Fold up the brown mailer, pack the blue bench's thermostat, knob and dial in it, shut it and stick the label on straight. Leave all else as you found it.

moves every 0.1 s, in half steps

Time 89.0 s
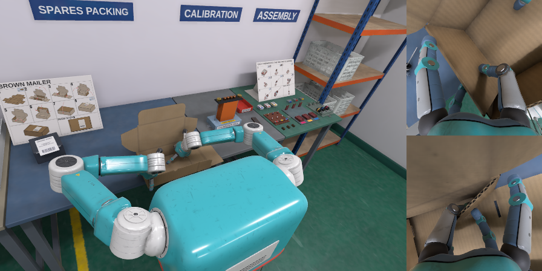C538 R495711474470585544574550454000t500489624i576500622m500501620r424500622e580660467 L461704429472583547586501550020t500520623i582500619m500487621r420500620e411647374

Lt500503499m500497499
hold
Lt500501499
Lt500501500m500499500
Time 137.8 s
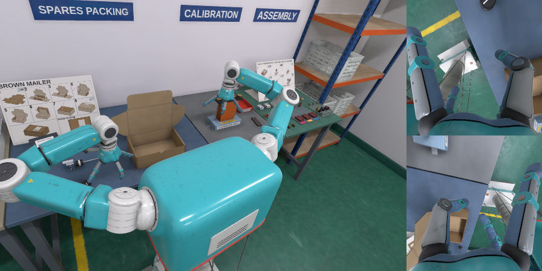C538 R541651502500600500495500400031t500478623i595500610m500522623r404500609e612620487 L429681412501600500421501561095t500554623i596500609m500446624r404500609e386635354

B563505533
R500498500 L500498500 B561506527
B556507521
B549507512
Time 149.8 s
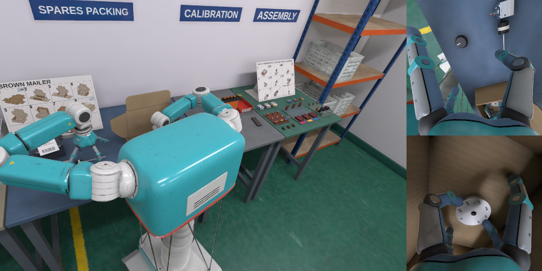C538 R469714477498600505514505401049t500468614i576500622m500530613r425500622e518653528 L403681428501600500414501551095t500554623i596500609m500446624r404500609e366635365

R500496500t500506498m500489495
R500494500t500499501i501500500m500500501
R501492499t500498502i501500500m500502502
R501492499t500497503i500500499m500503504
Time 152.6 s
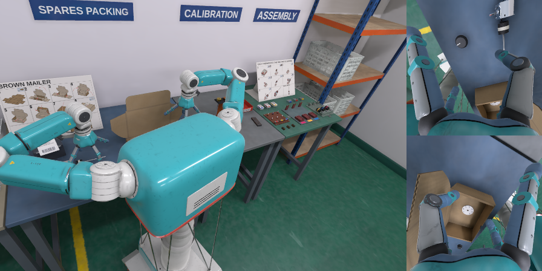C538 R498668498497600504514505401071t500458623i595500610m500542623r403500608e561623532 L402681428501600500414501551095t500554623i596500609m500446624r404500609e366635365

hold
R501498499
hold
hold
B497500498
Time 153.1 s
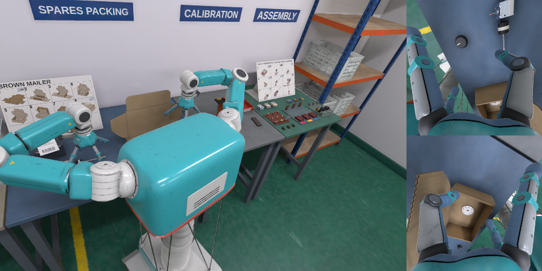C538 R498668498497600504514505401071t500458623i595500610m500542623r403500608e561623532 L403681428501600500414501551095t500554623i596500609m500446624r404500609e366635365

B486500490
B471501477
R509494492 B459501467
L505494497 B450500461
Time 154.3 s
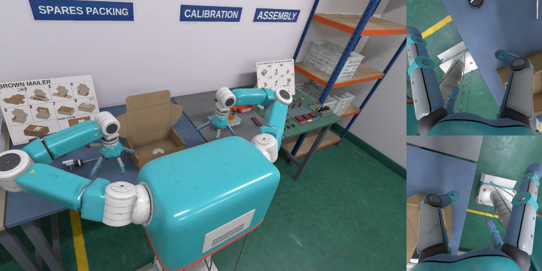C538 R538668468498600505495505400071t500458623i595500610m500542623r403500608e607623488 L431682417501600500425501566095t500554623i596500609m500446624r404500609e384635362

R501496494
hold
hold
hold
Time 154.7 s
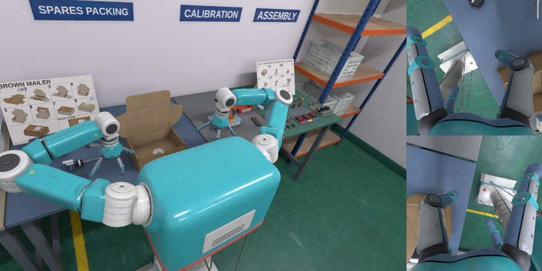C538 R538668467498600505495505400071t500458623i595500610m500542623r403500608e607623488 L431681416501600500425501566095t500554623i596500609m500446624r404500609e384635361

R501496498
hold
B500500500
Lt500502500i499500501m500499500r501500501
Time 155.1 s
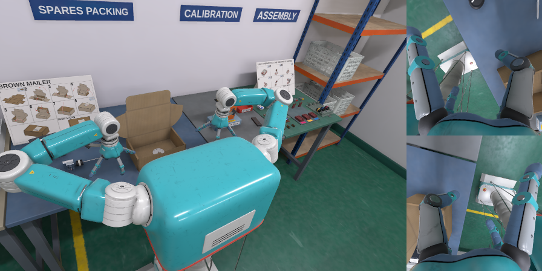C538 R538668467498600505495505400071t500458623i595500610m500542623r403500608e607623488 L431681416501600500425501566095t500554623i596500609m500446624r404500609e384635361

R501498498 Lt500507501i492500506m500493501r508500506
Lt500513501i484500511m500487500r516500511
Lt500515500i479500513m500484500r520500513
Li483500509m500488499r517500509
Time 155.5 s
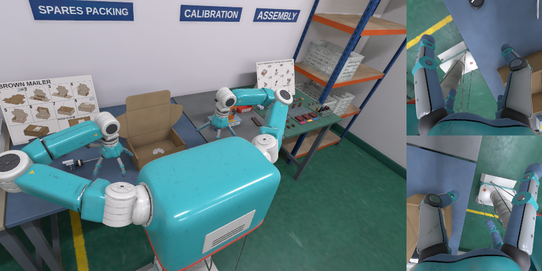C538 R538668467498600505495505400071t500458623i595500610m500542623r403500608e607623488 L431681416501600500425501566124t500569624i580500620m500432624r419500620e384635361

Lt500507499
Lt500503499i495500502
hold
Lt500498500i497500501m500501500r502500500
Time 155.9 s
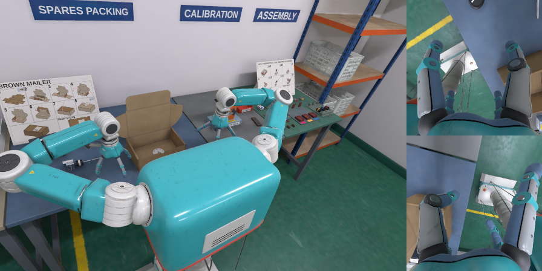C538 R538668467498600505495505400071t500458623i595500610m500542623r403500608e607623488 L431681416501600500425501566126t500573623i573500623m500428623r428500623e384635361

L481504496500494500500t500489500i489500500m500510500r510500500
L457512493500484500500t500488500i487500500m500511500r512500500
L442516491500478500500t500489500i489500500m500511500r511500500
L440516492500478500500t500493499i489500499m500510499r511500499
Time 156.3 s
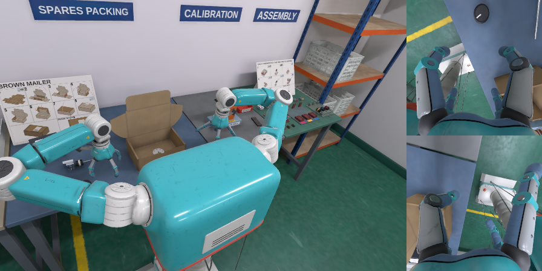C538 R538668467498600505495505400071t500458623i595500610m500542623r403500608e607623488 L422684415501600500418501557107t500560623i560500623m500439624r440500623e383635355

L440516492499478502500t500494500i489500500m500510500r511500500
L440518492501478503500t500495500i488500500m500510500r512500500
L440518492502478501500t500494500i488500500m500511500r513500500
L440516492500478500500t500493500i488500500m500511500r512500500
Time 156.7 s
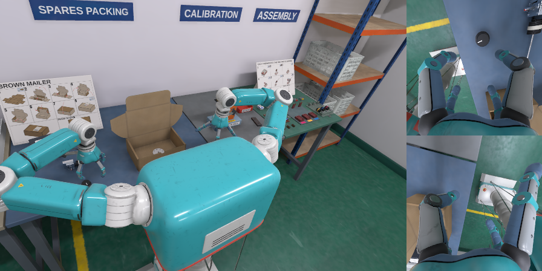C538 R538668467498600505495505400071t500458623i595500610m500542623r403500608e607623488 L408689413501600500409501542089t500553623i547500623m500451624r453500623e382636346

L441516490500478500500t500492500i488500500m500511500r512500500
L442518488499478502500t500492500i489500500m500512500r510500500
L443518487501480503500t500492500i495500500m500505500r505500500
L447516484502480501500t500492500i496500500m500506500r504500500
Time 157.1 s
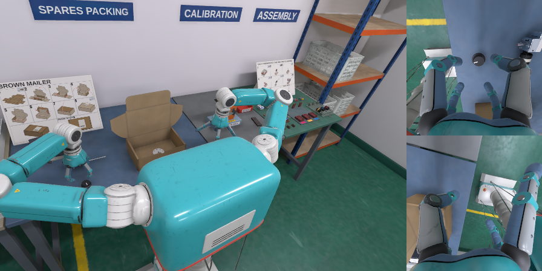C538 R538668467498600505495505400071t500458623i595500610m500542623r403500608e607623488 L395693411500600500404500527069t500544623i536500623m500462624r463500623e382636340

L462510486500486500500m500502499
L483502494500494500500t500491498i485500496m500516496r515500496
Lt500496500i499500500m500502500r501500500
Li499500500m500501500r501500500
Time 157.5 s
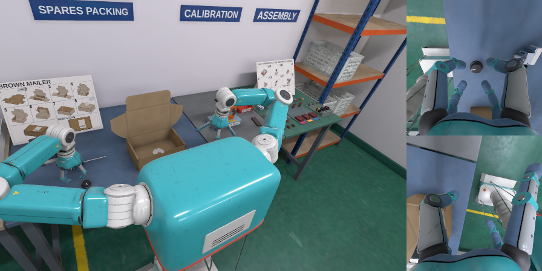C538 R538668467498600505495505400071t500458623i595500610m500542623r403500608e607623488 L391695410500600500402500522053t500536622i529500622m500470622r470500622e382636338

Lt500498501i506500502m500495502r494500502
hold
L503498499m500498500
L514518511i501500500r499500500
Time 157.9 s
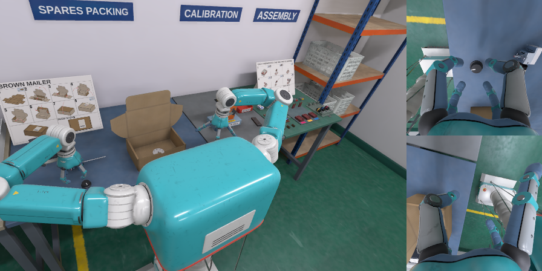C538 R538668467498600505495505400071t500458623i595500610m500542623r403500608e607623488 L392695410500600500402500522055t500534623i534500623m500466623r466500623e382636338

L531544530
L533566531
L517578518t500498500i498500500m500501500r502500500
L507564504t500495500i495500500m500505500r505500500
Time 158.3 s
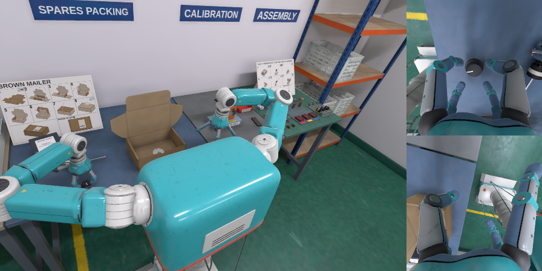C538 R538668467498600505495505400071t500458623i595500610m500542623r403500608e607623488 L397710415500600500403500522054t500533623i534500623m500466623r466500623e382644345

L503538499
L500516500t500495500i494500500r505500500
Lt500495500i494500500m500505500r505500500
L501498498t500495500i495500500r505500500
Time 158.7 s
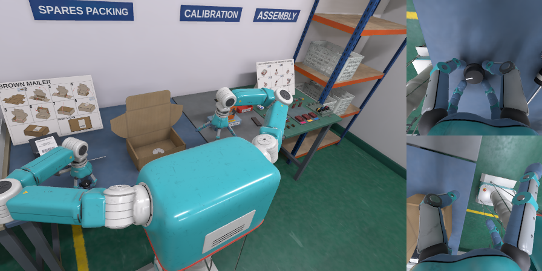C538 R538668467498600505495505400071t500458623i595500610m500542623r403500608e607623488 L397714415500600500403500522042t500527623i527500623m500471623r472500623e382647345

Lt500495500i494500500m500504500r505500500
L501496498t500495500i494500500m500504500r505500500
Lt500495500i494500500m500504500r505500500
Lt500495500i494500500m500504500r506500500
Lt500499500i499500499m500504500r501500499
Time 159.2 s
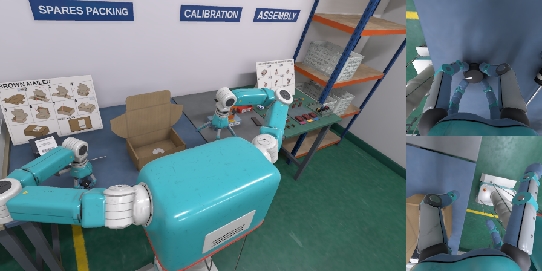C538 R538668467498600505495505400071t500458623i595500610m500542623r403500608e607623488 L397714415500600500403500522032t500521624i522500624m500476623r477500624e382647345

Lt500498500i497500499m500501500r503500499
Lt500493497i489500495m500509497r511500496
Lt500488494i481500491m500516493r518500492
L501488498t500485492i478500488m500520490r522500489
L501472498t500486493i479500489
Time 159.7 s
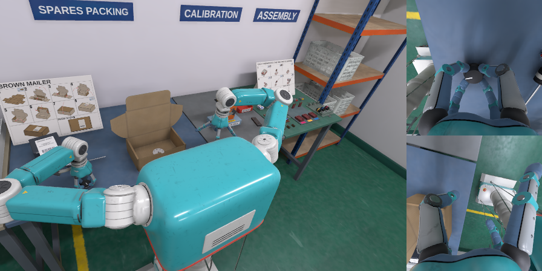C538 R538668467498600505495505400071t500458623i595500610m500542623r403500608e607623488 L397712415500600500403500522028t500519623i520500623m500477623r478500623e382647345

L503444502t500487494r521500490e498468499
L506416506i480500490
L522416522502500501500
L541434544503500502500
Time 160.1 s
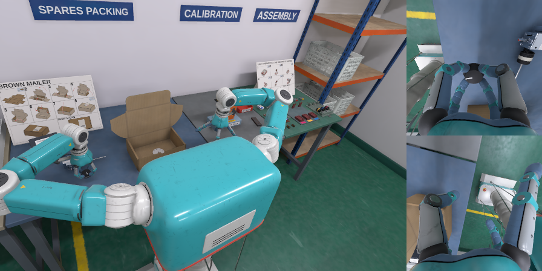C538 R539668467498600505495505400071t500458623i595500610m500542623r403500608e607623488 L400697419499600501403499522028t500519623i520500623m500477623r478500623e382640347

L557458560503500502500
L565474570503498502500
L567484571505498503500
L567486571507500504500
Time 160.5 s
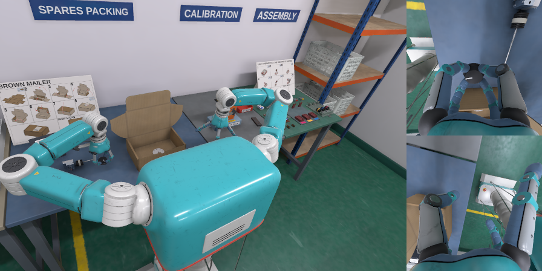C538 R538668467498600505495505400071t500458623i595500610m500542623r403500608e607623488 L414692434497600504402496522028t500519623i520500623m500477623r478500623e384642364

L567486571505500503500
L567484571505500503500
L567484571505500503500
L567484571507500504500
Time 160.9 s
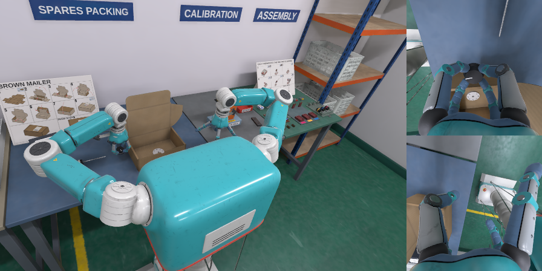C538 R538668467498600505495505400071t500458623i595500610m500542623r403500608e607623488 L429689450495600508403493521028t500519623i520500623m500477623r478500623e392642383

L567486571
L566486572504500500500
L564496571
L558510570
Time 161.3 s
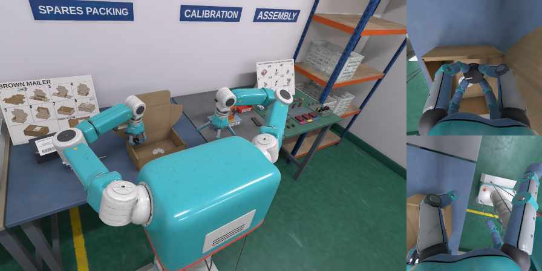C538 R538668467498600505495505400071t500458623i595500610m500542623r403500608e607623488 L443688467494599510403492521028t500519623i520500623m500477623r478500623e404642400

L539540556
L513572536
L499592518
L499596506
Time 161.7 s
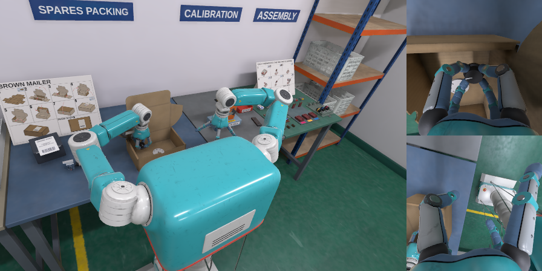C538 R538668467498600505495505400071t500458623i595500610m500542623r403500608e607623488 L446705474494599510403492521028t500519623i520500623m500477623r478500623e412649406

L501572498
L502538497
L499512497
hold
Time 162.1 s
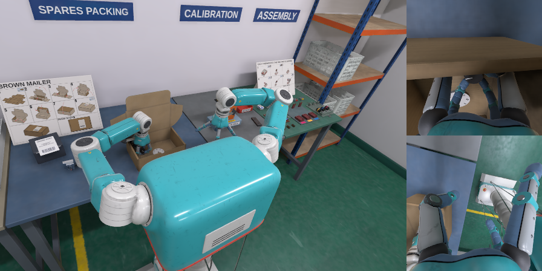C538 R539668467498600505495505400071t500458623i595500610m500542623r403500608e607623488 L446713474494599510403492521028t500519623i520500623m500478622r478500623e413654406

hold
Lt500491496i487500495m500513495r514500494
L501500498t500498499i497500499m500503499r503500499
Lt500501500i501500500m500499500r499500500
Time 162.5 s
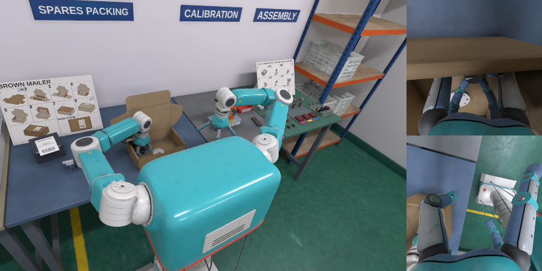C538 R538668467498600505495505400071t500458623i595500610m500542623r403500608e607623488 L446713474494599510403492521030t500520623i521500623m500477622r477500623e413655406

Lt500502500i502500500m500498500r498500500
Lt500503500i503500500m500497500r497500500
Lt500506500i506500500m500495500r495500500
Lt500507500i508500500m500493501r494500500
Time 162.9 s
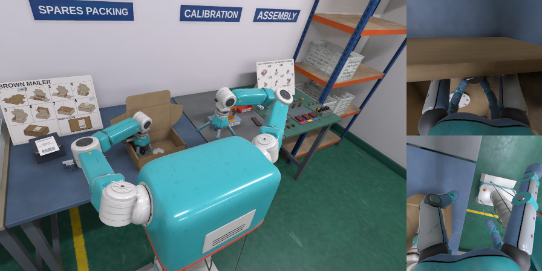C538 R538668467498600505495505400071t500458623i595500610m500542623r403500608e607623488 L446713474494599510403492521038t500525623i525500623m500473623r473500623e413655406

Li506500500m500496501r496500500
Li503500500m500499500
hold
L501486498m500501500
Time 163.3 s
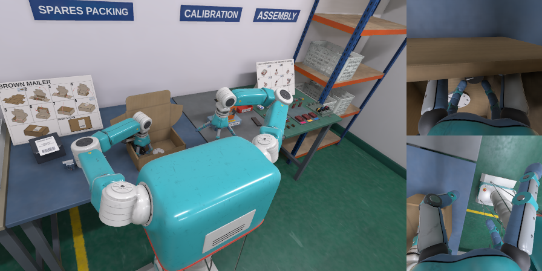C538 R538668467498600505495505400071t500458623i595500610m500542623r403500608e607623488 L446713474494599510403492521045t500529623i529500623m500471623r471500624e413655406

L503458495
L504432493
L505422491
L500422488
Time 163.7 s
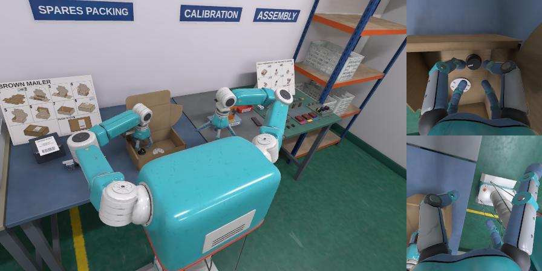C538 R538668467498600505495505400071t500458623i595500610m500542623r403500608e607623488 L447699472494599511403492521045t500529623i529500623m500471623r470500624e412649406

L479426480
L456436471
L433466460
L418492453t500506500i506500500m500494500r495500500
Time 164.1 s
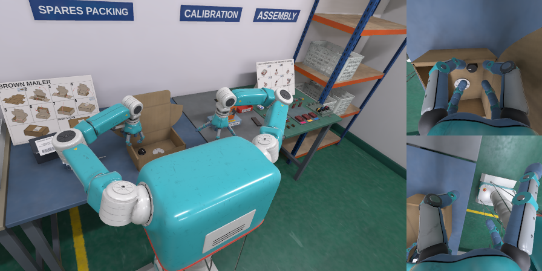C538 R539668467498600505495505400071t500458623i595500610m500542623r403500608e607623488 L436689466494599511403492521045t500529623i529500623m500471623r470500624e404642399

L413504450497502501500t500513500i513500500m500487500r488500500
L413506450496502500500i512500500m500488500
L414508448497502498500
L413506450497502498500
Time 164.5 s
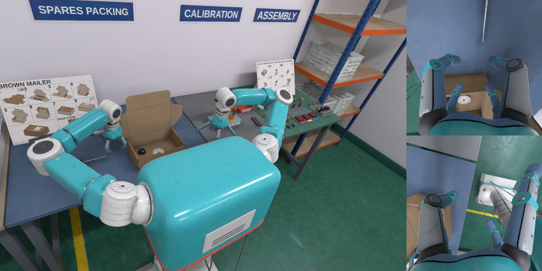C538 R538668467498600505495505400071t500458623i595500610m500542623r403500608e607623488 L416691455495600508403493523068t500541623i540500623m500460623r460500624e393643385

L412506452495502497500
L413506455495502497500
L411506458495504497500
L408504463494504499500
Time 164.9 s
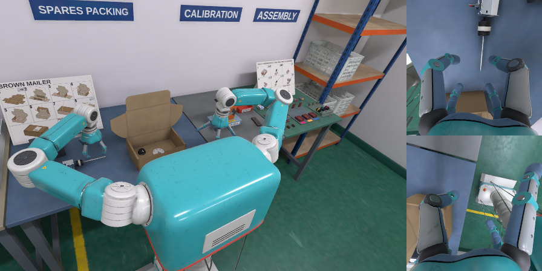C538 R538668467498600505495505400071t500458623i595500610m500542623r403500608e607623488 L396693445498600505403497525069t500542623i541500623m500459623r459500623e387642372

L406504467494502499500
L406502469495502497500
L408502470495502497500
L420502473497502498500
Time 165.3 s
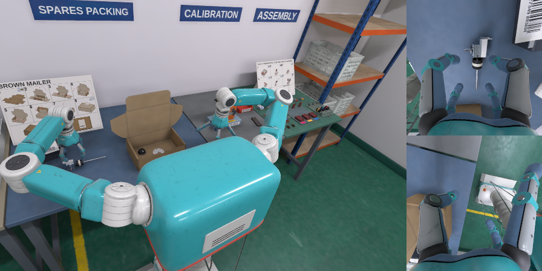C538 R538668467498600505495505400071t500458623i595500610m500542623r403500608e607623488 L376694439500600501404500527069t500542623i541500623m500459623r459500623e385642367

L455500482
L485498493
hold
hold
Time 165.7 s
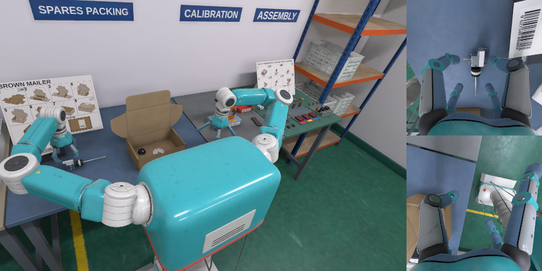C538 R538668467498600505495505400071t500458623i595500610m500542623r403500608e607623488 L372695437500600500404500527069t500542623i541500623m500459623r459500623e385642366

hold
hold
hold
L503496499
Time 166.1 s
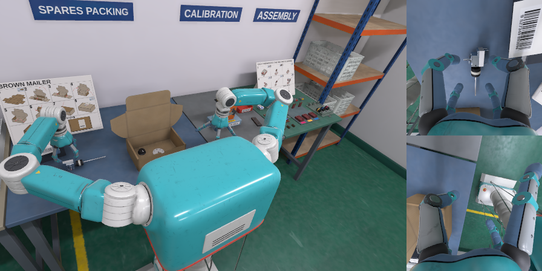C538 R538668467498600505495505400071t500458623i595500610m500542623r403500608e607623488 L372695437500600500404500527069t500542623i541500623m500459623r459500623e385642366

hold
hold
L503526507
L506556513
